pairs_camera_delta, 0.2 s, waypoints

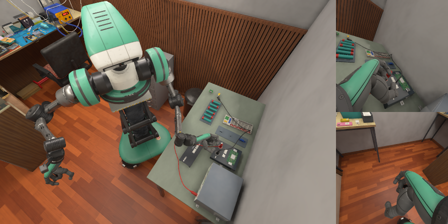R -499 336 762, 37 77 52, -92 40 6, 37, tips 15 11 114, 15 83 114, 6 44 74, -10 40 66, -22 39 59. L 279 204 897, 75 66 3, -61 71 -35, 12, tips 18 -29 107, 17 -68 108, 6 -43 74, -10 -40 66, -21 -39 59. Base. Camera 945, -2 -56 -83

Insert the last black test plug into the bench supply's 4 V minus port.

R: position x=+0 y=+0 z=+0 grip=-1 thumb thumb_x=+0 thumb_y=+0 thumb_z=+0 middle middle_x=+0 middle_y=+0 middle_z=+0 ring ring_x=+0 ring_y=-1 ring_z=+0 little little_x=+0 little_y=+0 little_z=-1 | L: position x=+0 y=-14 z=-8 rotation rx=+5.1 ry=+6.8 rz=+4.5 grip=-1 thumb thumb_x=-1 thumb_y=+0 thumb_z=+0 index index_x=+0 index_y=+3 index_z=+0 middle middle_x=+0 middle_y=+0 middle_z=+0 ring ring_x=+0 ring_y=+0 ring_z=+0 little little_x=+0 little_y=+0 little_z=+0 | base forward=+0 left=+0 turn_left=+0.0
